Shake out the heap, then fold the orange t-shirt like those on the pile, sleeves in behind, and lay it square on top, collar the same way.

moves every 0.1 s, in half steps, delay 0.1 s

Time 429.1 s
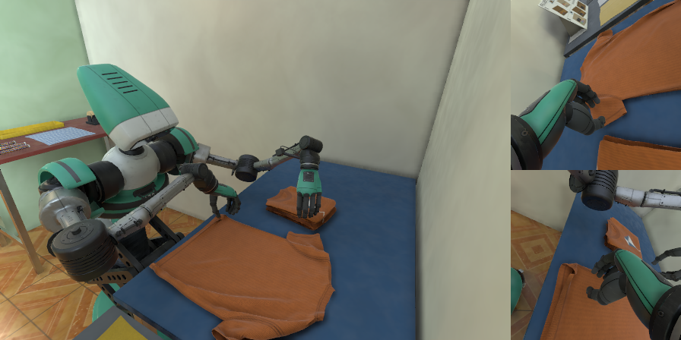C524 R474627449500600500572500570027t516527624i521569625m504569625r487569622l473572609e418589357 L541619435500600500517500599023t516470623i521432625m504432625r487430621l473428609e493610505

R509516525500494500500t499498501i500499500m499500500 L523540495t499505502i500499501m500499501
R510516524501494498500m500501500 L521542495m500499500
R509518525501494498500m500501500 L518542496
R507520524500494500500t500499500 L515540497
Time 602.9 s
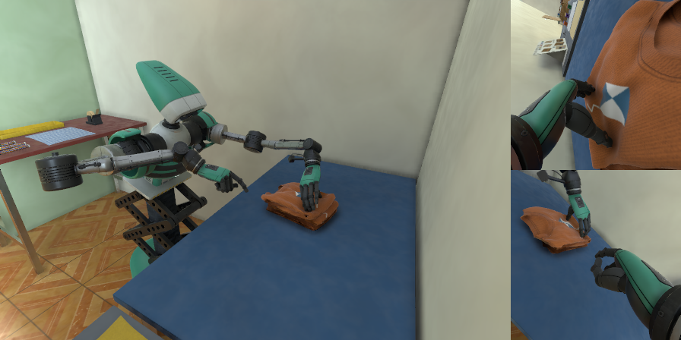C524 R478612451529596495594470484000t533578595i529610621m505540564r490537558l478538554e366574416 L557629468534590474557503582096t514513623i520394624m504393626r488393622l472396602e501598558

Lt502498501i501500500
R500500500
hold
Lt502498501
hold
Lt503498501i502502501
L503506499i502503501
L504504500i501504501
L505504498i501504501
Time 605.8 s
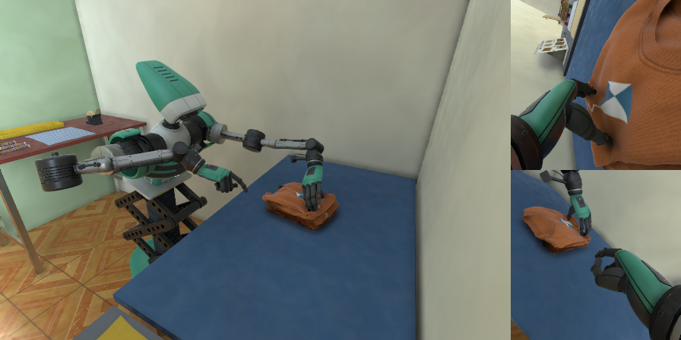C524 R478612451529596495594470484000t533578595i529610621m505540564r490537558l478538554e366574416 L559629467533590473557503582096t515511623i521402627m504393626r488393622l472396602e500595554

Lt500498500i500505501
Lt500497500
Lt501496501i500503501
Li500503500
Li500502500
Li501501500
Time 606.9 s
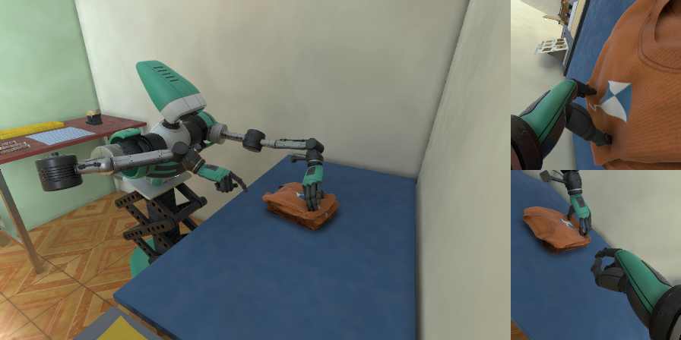C524 R478612451529596495594470484000t533578595i529610621m505540564r490537558l478538554e366574416 L559629468533590473557503582096t515509623i521401626m504393626r488393622l472396602e500595554

Li501492497
L500506500i501493497
Li501494498
Lt501499501
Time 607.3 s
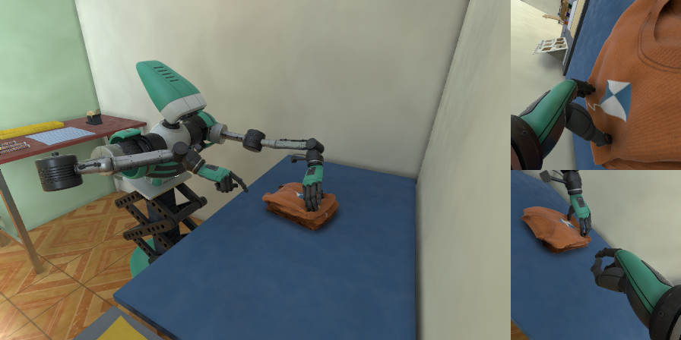C524 R478612451529596495594470484000t533578595i529610621m505540564r490537558l478538554e366574416 L559629468534590474557503582096t515509623i521394624m504393626r488393622l472396602e500595555

Lt502499501i500498499
Li500500499
Li500501500
Li500502501
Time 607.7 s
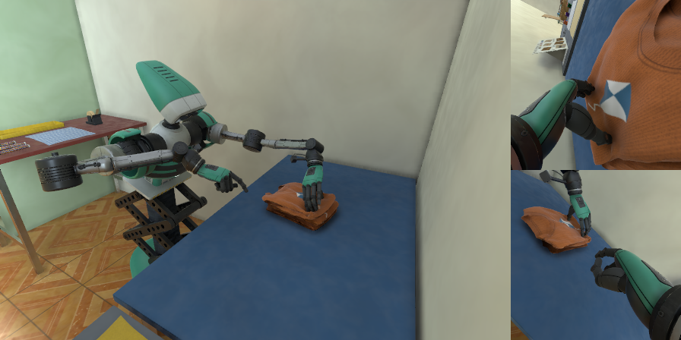C524 R478612451529596495594470484000t533578595i529610621m505540564r490537558l478538554e366574416 L559629468534590474557502582096t515509623i521392623m504393626r488393622l472396602e500595555

Li500505502
Li500507502
L503502499i500508502
L505502498t502499500i500508502
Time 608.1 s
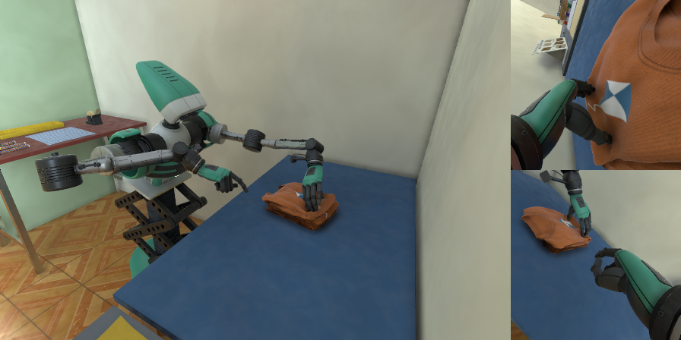C524 R478612451529596495594470484000t533578595i529610621m505540564r490537558l478538554e366574416 L559629468534590474557502582096t515509623i521395624m504393626r488393622l472396602e500595555

L506502497i500507502
L508502498i500507502
L511502497i500507502
L511504497t499499500i500507502
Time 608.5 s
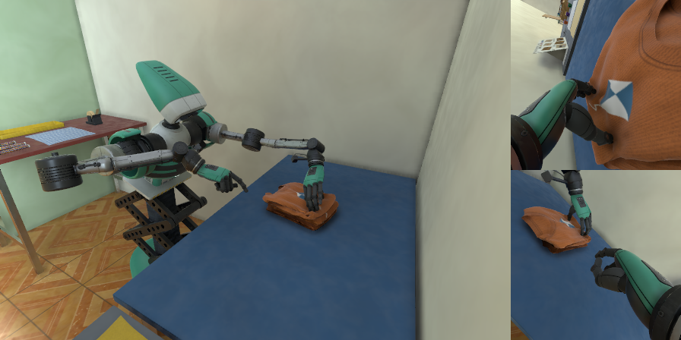C524 R478612451529596495594470484000t533578595i529610621m505540564r490537558l478538554e366574416 L560629467533591474557503582096t518508623i521402626m504393626r488393622l472396602e498592551

L511504497
Li500505501
Lt498500500
hold
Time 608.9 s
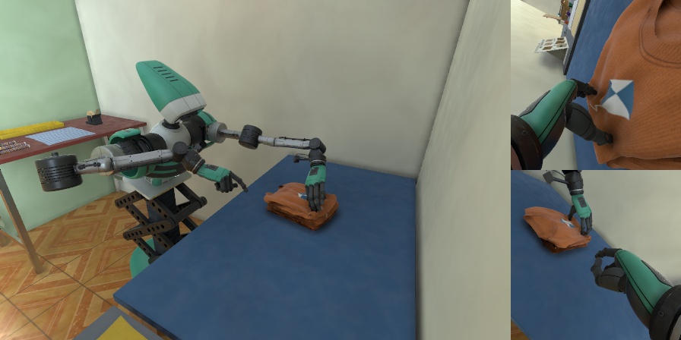C524 R478612451529596495594470484000t533578595i529610621m505540564r490537558l478538554e366574416 L561629466533591474557503582095t516509623i521404627m504393626r488393622l472396602e495588546

Li500503500
Li500502500
Lt499499500
hold
Lt498499500i499503501
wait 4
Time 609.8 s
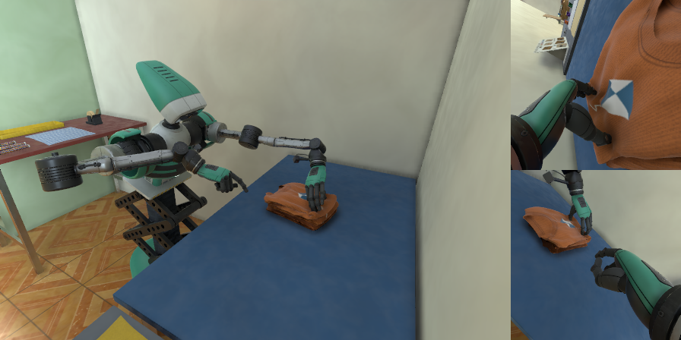C524 R478612451529596495594470484000t533578595i529610621m505540564r490537558l478538554e366574416 L562629467533591474557503582095t515508623i521403626m504393626r488393622l472396602e495588546

Lt501500500i500502500
hold
Li500501500
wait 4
Li499502501
Lt501500501
L502502501
L502498501t501500500i500502500
L500492500t501500500i500500499
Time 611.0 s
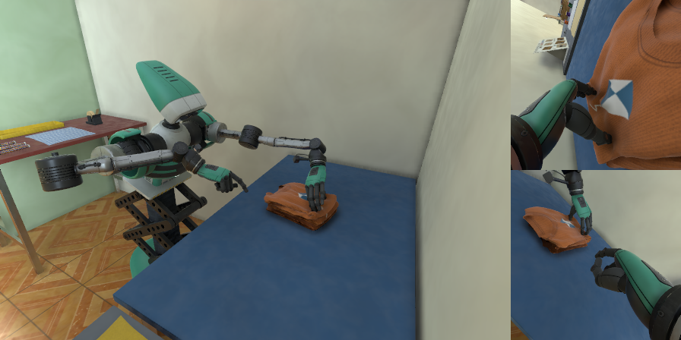C524 R478612451529596495594470484000t533578595i529610621m505540564r490537558l478538554e366574416 L561629467533591474557503582094t515508624i520403627m504393626r488393622l472396602e495588546

L499484502i500499499
L495474504t501500500
L492464510t500503500i500496500
L488456514t499504500i501493499
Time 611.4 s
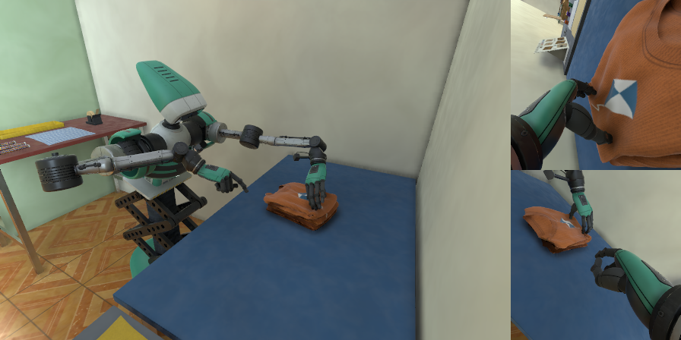C524 R479612451529596495594471484000t533578595i529610621m505540564r490537558l478538554e366574416 L561625467534591474557502582095t516508623i520403626m504393626r488393622l472396602e498589550

L485450519i501493499
L481448526499498502500e524502556
R500498500 L480450532500490504500e523504563
R498494499 L480454537500482509500
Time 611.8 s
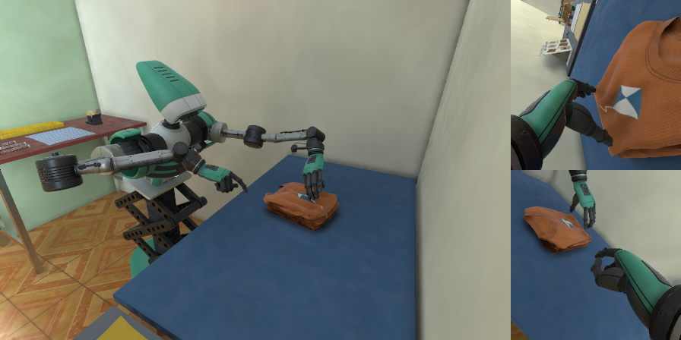C524 R478612451529596495594470484000t533578595i529610621m505540564r490537558l478538554e366574416 L559617470534591474556503583096t515512623i521396625m504393626r488393622l472396602e501590557

R496490498 L478458540500474512500
R494486494 L479462543499470513500t500501500
R494482494 L478464547499468515500
R494480494 L477466549499468515500
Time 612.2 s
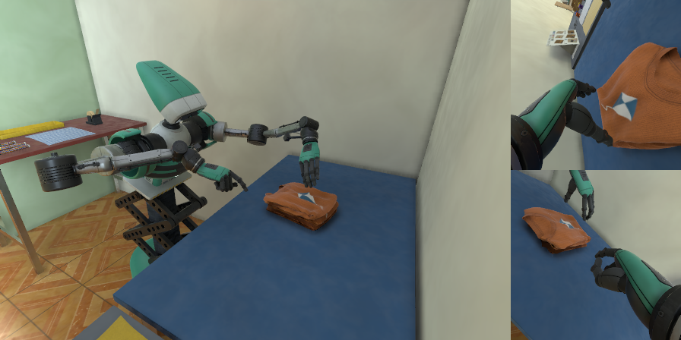C524 R478610450529596495594470484000t533578595i529610621m505540564r490537558l478538554e365574416 L554607480531593480539506592096t515512623i521396625m504393626r488393622l472396602e505592574

R492478493e491508500 L478468552500468516500
R492478493e494512499 L478470552500468516500
R492478493e495504502 L481470551500468516500
R494478494499500502500e499498502 L481472551499468513500
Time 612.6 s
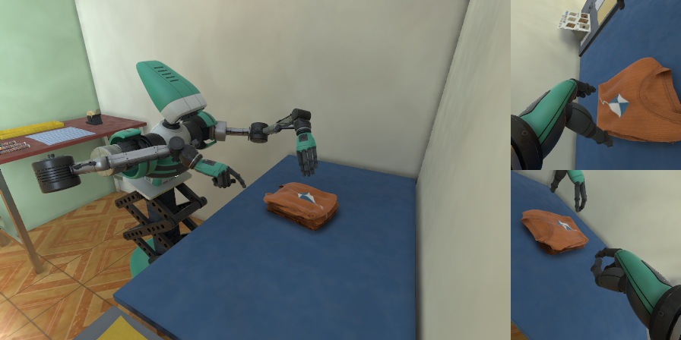C524 R476606449529596495594470484000t533578595i529610621m505540564r490537558l478538554e363576416 L550601490525596486517510598096t515512623i521396625m504393626r488393622l472396602e506593585

R496478495501500503500e499494502 L485472551498468512500
R499480497502500505500 L485474551495468513500
R500480496501500507500 L487474552492468514500
R501482494501500507500 L489476553493468512500
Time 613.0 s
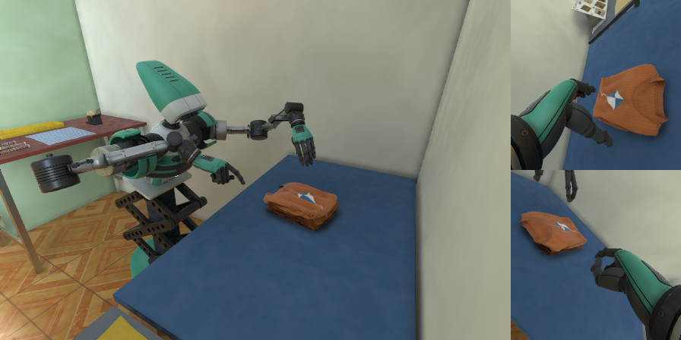C524 R476602448527596496595473484000t533578595i529610621m505540564r490537558l478538554e364574416 L547596501519598489494513599096t515512623i521396625m504393626r488393622l472396602e504592596

R504482493501500507500 L492476552493468512500
R503482495501500507500 L491478550493470512500
R503482495501500507500 L494482549493472512500e486494547
R505482496502500505500 L495484547494474511500e485492544
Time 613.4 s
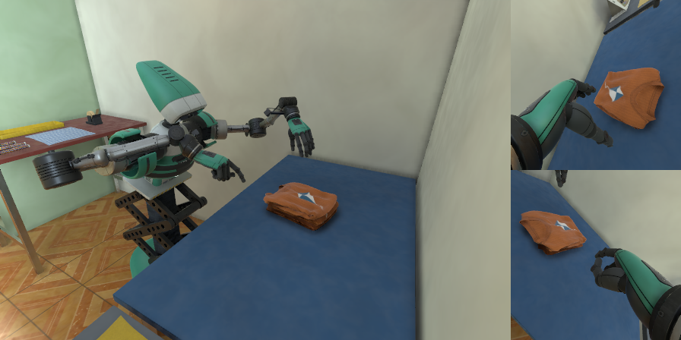C524 R476599447522598496596478483000t533578595i529610621m505540564r490537558l478538554e366572416 L545591511513598487472516595096t515512623i521396625m504393626r488393622l472396602e502592606

R505484496502500505500e513498498 L496484541493476508500
R504488497500500504500e513500498 L496488532496480507500
R502494496500500504500e508502498 L498492524497486505500
R502492496 L499492518498490504500
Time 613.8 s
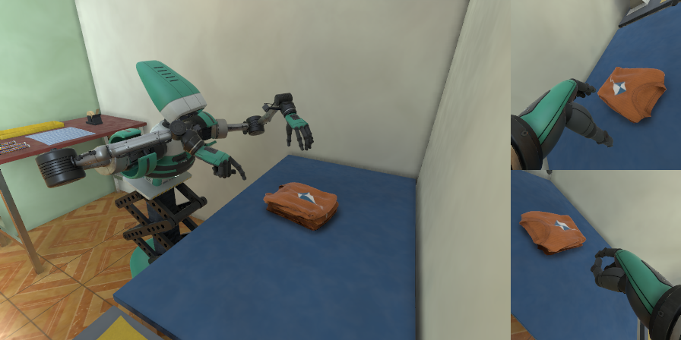C524 R477596446518598497597482483000t533578595i529610621m505540564r490537558l478538554e369571416 L544589518510598485456517588096t515512623i521396625m504393626r488393622l472396602e500591612

L497496514498494504500
R500496500 L498498508499496502500
hold
L500498500
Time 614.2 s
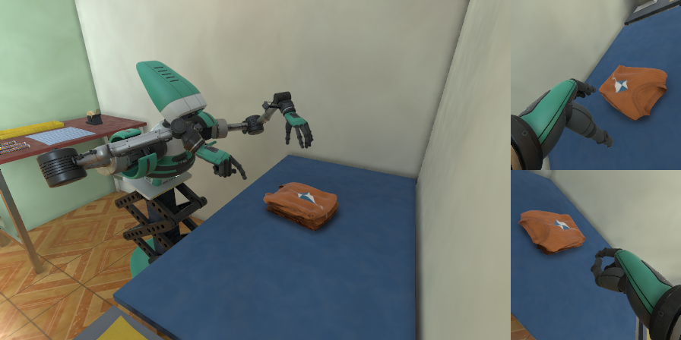C524 R477595446518598497597482483000t533578595i529610621m505540564r490537558l478538554e369571416 L544588521509598485452518586096t515512623i521396625m504393626r488393622l472396602e499591613

hold
R500500500
hold
Rt500494508i499499501m500499504r500500501 L500500500
Rt497473524i496498502m500501525r500497514l501497505
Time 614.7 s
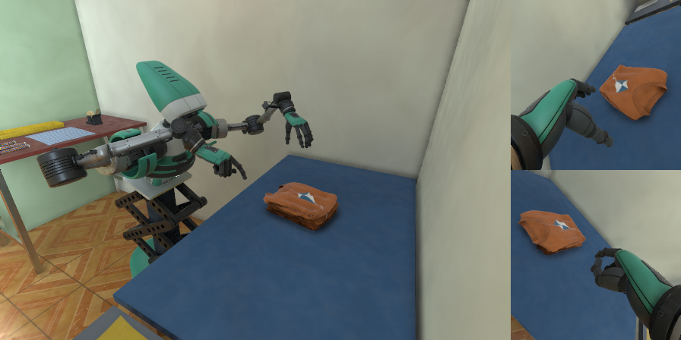C524 R477595446518598497597482483000t533577596i529610621m505540565r490537559l478538554e369571416 L544588521509598485452518586096t515512623i521396625m504393626r488393622l472396602e499591613

Rt490436531i494495503m499526552r499509546l501497527
Rt488428521i494495503m499559553r497546560l497520550
Rt486440505i496496502m499556533r498570544l493560544
Ri498500501r499559516l493566519
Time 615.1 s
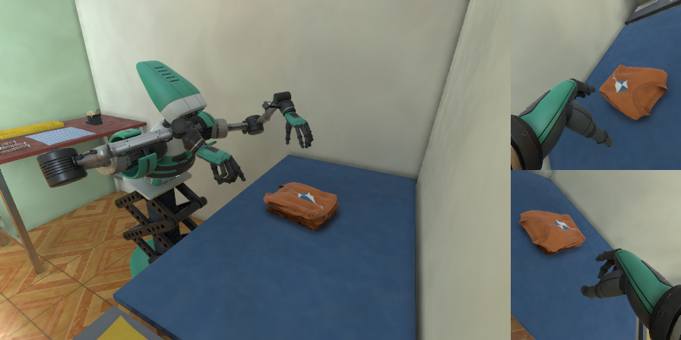C524 R477595446517598497597482483065t523512628i522606624m504578623r488561617l477544597e369571416 L544588521509598485452518586096t515512623i521396625m504393626r488393622l472396602e499591613

Rt494484496m500517500r500529500l498541498
Rm500511499r500509498l500515495
Rr500503499
Rl500503499
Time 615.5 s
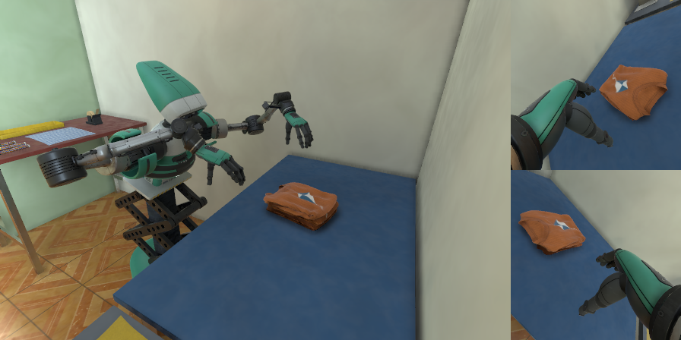C524 R477595446517598497597482483096t515488623i521605624m504606625r488606621l473601604e369571416 L544588521509598485452518586096t515512623i521396625m504393626r488393622l472396602e499591613

Rl499503498
hold
hold
hold
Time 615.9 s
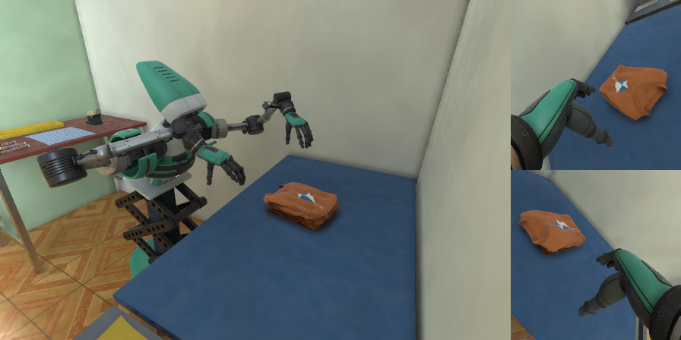C524 R477595446517598497597482483096t515488623i521605624m504606625r488607621l472601604e369571416 L544588521509598485452518586096t515512623i521396625m504393626r488393622l472396602e499591613

hold
hold
hold
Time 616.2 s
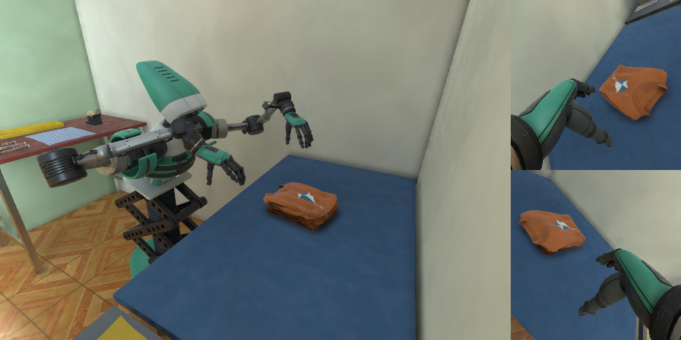C524 R477595446517598497597482483096t515488623i521605624m504606625r488607621l472601604e369571416 L544588521509598485452518586096t515512623i521396625m504393626r488393622l472396602e499591613

hold
hold
hold
hold
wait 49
done
